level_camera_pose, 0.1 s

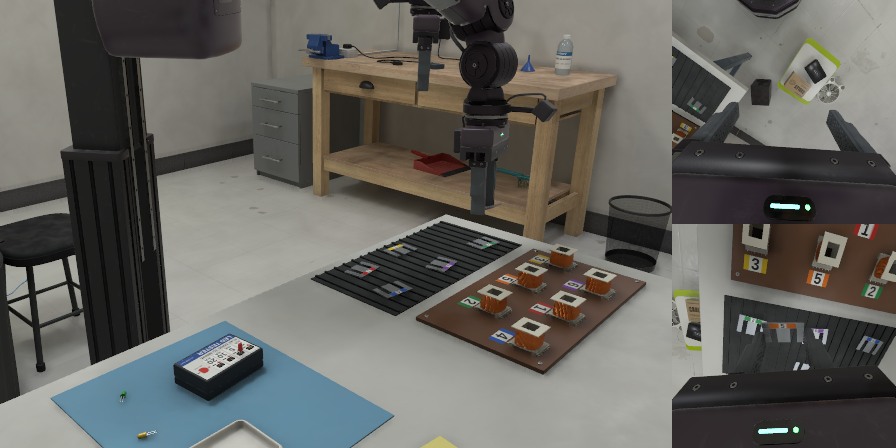R 230 327 955, 3 99 -11, -45 -8 -89, 47. L 170 187 1272, 0 100 0, 13 0 99, 110. Camera 1221, 0 36 93, 100 -1 0
R558582489503599489455492411047 L542547568500600500513500599110

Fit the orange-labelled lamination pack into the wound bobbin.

R562580481525594475452490413041 L543547568500600500513500599110
